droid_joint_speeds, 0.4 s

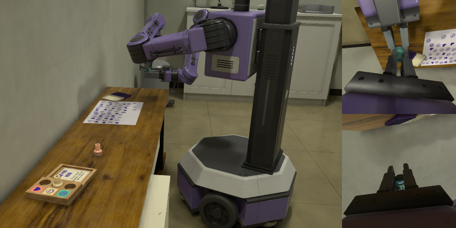R joints 96 23 36 119 -64 97 -72, 503 -28 113, 89 45 0, -45 89 -1, 24. L joints 74 11 108 91 -70 -128 126, 497 -31 157, 17 2 -99, -12 99 0, 15. Torso joints 374. Base. Camera -344 1401 502, 42 -84 -34, -89 -45 3

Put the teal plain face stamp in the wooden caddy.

[0.00, 0.00, 0.00, 0.00, 0.00, 0.00, 0.00, 0.85, -0.03, 0.01, -0.02, 0.00, -0.05, 0.05, -0.03, 1.00, 0.000, 0.000, 0.000, 0.000]
